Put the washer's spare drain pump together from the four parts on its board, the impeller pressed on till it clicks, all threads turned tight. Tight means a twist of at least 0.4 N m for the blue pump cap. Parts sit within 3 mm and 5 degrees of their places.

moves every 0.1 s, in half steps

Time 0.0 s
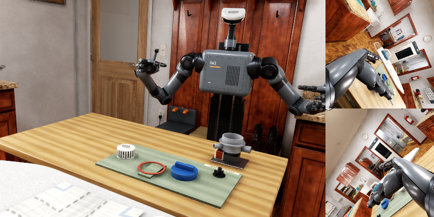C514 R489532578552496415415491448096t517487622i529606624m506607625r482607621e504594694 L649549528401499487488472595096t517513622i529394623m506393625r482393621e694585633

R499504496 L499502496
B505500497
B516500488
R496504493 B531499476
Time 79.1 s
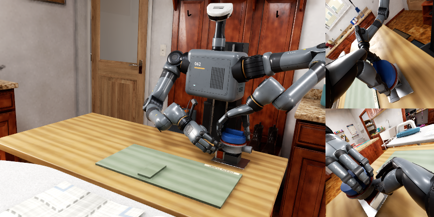C514 R556598505586550491489500401013t517532623i525561625m506564625r487556621e490593616 L573589507500600500583500444087t516506624i528402626m506402624r483405621e660511533

Rt504521492i499485494 L498504501499606498500
L498504501499604498500
Rt504524491i499483494m500491496 L498504501499604498500
Rt505527489i498482493m500490496 L498506501499604498500
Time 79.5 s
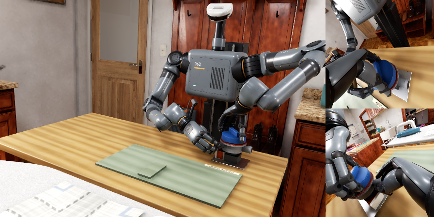C514 R556598505586550491490500401014t517532623i525561624m506564625r487556621e490593616 L573589507499600499519500402088t517507624i528402626m506402624r483405621e644510520

Rt504521492i499485494m500491496 L498506501499606498500
Rt504519494i499486495m500492497 L498506501499606498500t499481503m500507501e430488473
L498506501499604498500
Rt504521492i499485494m500491496 L498506501499604498500
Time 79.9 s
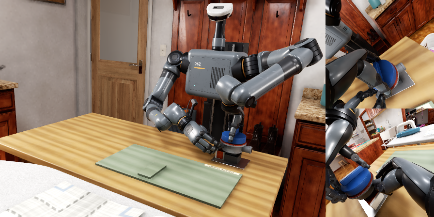C514 R556598505586550491490500401014t517532623i525561625m506564625r487556621e490593616 L573589506499600500443500418087t518506624i528402626m506402625r483405621e630509514

Rt504524491i499483494m500490496 L497506499497606499500
Rt505527489i498481492m500489495 L497506499497606499500e470478499
Rt505529488 L497506499497604499500t498483502
L497506499497604499500
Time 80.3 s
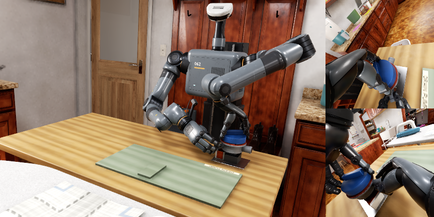C514 R556598505586550491490500401013t517532623i525561625m506564625r487556621e490593616 L573589506500600501402500482087t517505624i528402626m506402625r483405621e624505513

Rt505528488 L497506499497604499500
L498504501498606501500e524474517
L498504501499606503500
L498504501499604503500
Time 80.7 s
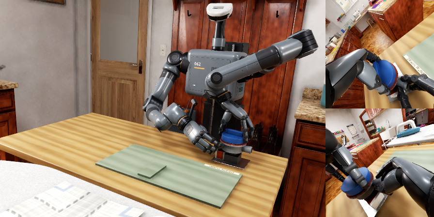C514 R556598505586550491490500401013t517533623i525561625m506564625r487556621e490593616 L572589506501600501418500558086t516505624i528402626m506402625r483405621e628501516

L498504501498600501500
L498504501498584501500
L499504498501562502500e562500533
L499504498501534502500
